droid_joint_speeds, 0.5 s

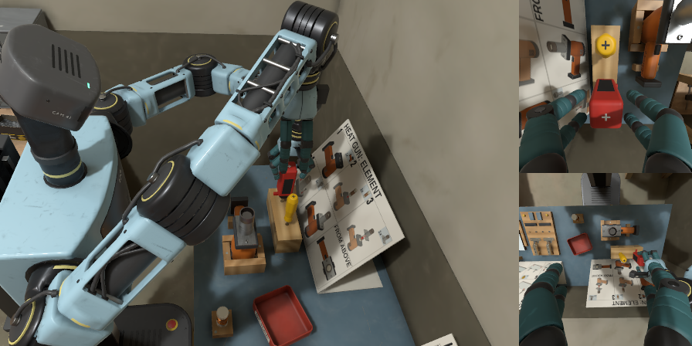R joints 136 -11 -103 37 135 -112 -38, 447 49 477, 0 0 -100, 0 100 0, 112, tips 19 -66 131, 19 66 131, -19 66 131, -19 -66 131. L joints 91 45 -82 90 90 -99 46, 519 217 212, 0 0 -100, -100 -1 0, 55, tips 19 36 131, 19 -35 131, -19 -35 131, -19 35 131. Torso joints 734. Base. Camera 291 -455 946, 14 66 -73, 99 -12 9

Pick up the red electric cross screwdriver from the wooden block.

[0.00, 0.00, 0.00, 0.00, 0.00, 0.00, 0.00, 0.00, 0.000, 0.000, 0.000, 0.000, 0.000, 0.000, 0.000, 0.000, 0.000, 0.000, 0.000, 0.000, -0.10, 0.01, -0.02, 0.01, -0.07, 0.09, 0.00, 0.50, 0.000, 0.000, 0.000, 0.000, 0.000, 0.000, 0.000, 0.000, 0.000, 0.000, 0.000, 0.000, 0.000, 0.000, 0.000, 0.000]
